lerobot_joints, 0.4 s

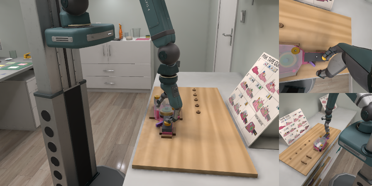R joints 13 60 99 21 10, 498 -81 104, -56 23 -80, 74 -31 -60, 53, tips 15 13 125, 24 80 126, 6 81 125. Torso joints 836. Base. Camera 771 -843 493, -41 84 -36, 90 43 -3
{"j1.pos": 13.1, "j2.pos": 60.1, "j3.pos": 98.7, "j4.pos": 21.2, "j5.pos": 9.6, "grip.pos": 55, "thumb_x.pos": 15.2, "thumb_y.pos": 12.7, "thumb_z.pos": 124.8, "index_x.pos": 24.2, "index_y.pos": 80.3, "index_z.pos": 125.9, "middle_x.pos": 6.3, "middle_y.pos": 80.6, "middle_z.pos": 125.3, "t1.pos": 835.8, "forward.pos": 0.0, "left.pos": 0.0, "turn_left.pos": 0.0}

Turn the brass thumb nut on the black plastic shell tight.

{"j1.pos": 11.1, "j2.pos": 60.9, "j3.pos": 96.6, "j4.pos": 22.5, "j5.pos": -44.9, "grip.pos": 55, "thumb_x.pos": 15.3, "thumb_y.pos": 12.6, "thumb_z.pos": 124.8, "index_x.pos": 24.3, "index_y.pos": 80.9, "index_z.pos": 125.8, "middle_x.pos": 6.2, "middle_y.pos": 80.4, "middle_z.pos": 125.2, "t1.pos": 835.8, "forward.pos": 0.0, "left.pos": 0.0, "turn_left.pos": 0.0}
